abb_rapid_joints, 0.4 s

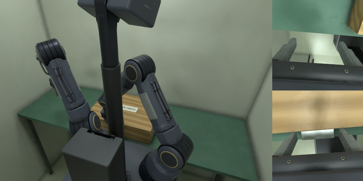R joints -73 54 -8 103 -25 39 86, 275 171 116, 26 0 -96, 0 -100 0, 90. L joints 17 7 -33 98 -11 61 -45, 291 524 222, 0 0 -100, 1 -100 0, 90. Torso joints 512. Base. Camera -418 -210 846, 79 28 -54, 34 -94 0
T_ROB_R: MoveAbsJ [-73.2,53.6,-8.2,102.9,-24.6,39.1,86.0], vmax, fine, tool0;
T_ROB_R: g_MoveTo 89.9;
T_ROB_L: MoveAbsJ [17.3,6.9,-32.6,98.0,-10.8,61.1,-45.0], vmax, fine, tool0;
T_ROB_L: g_MoveTo 89.7;
Set_torso [512.4];
Set_base [0.0,0.0,0.0];

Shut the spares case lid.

T_ROB_R: MoveAbsJ [-70.2,51.3,-5.8,101.5,-22.5,42.8,82.7], vmax, fine, tool0;
